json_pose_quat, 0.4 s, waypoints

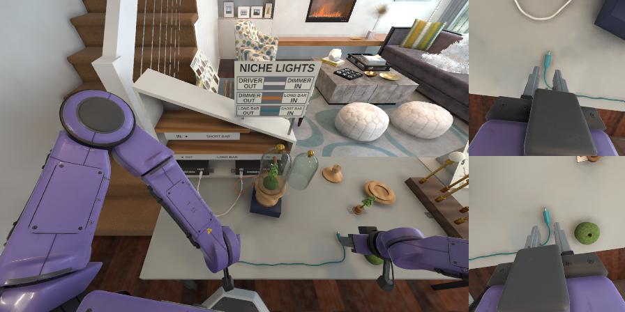R 361 -350 61, 35 4 -94, 12 -99 0, 30. L 306 66 61, 35 4 -94, 13 -99 1, 29. Base. Camera 128 11 675, 68 9 -73, 14 -99 0
{"right": {"position": [0.361, -0.350, 0.061], "rotation": [0.010, -0.982, -0.059, -0.177], "gripper": 0.030}, "left": {"position": [0.306, 0.066, 0.061], "rotation": [0.009, -0.982, -0.065, -0.179], "gripper": 0.029}, "base": [0.000, 0.000, 0.000]}

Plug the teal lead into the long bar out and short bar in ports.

{"right": {"position": [0.381, -0.348, 0.022], "gripper": 0.026}, "left": {"position": [0.326, 0.068, 0.023], "rotation": [0.013, -0.982, -0.064, -0.178], "gripper": 0.023}}
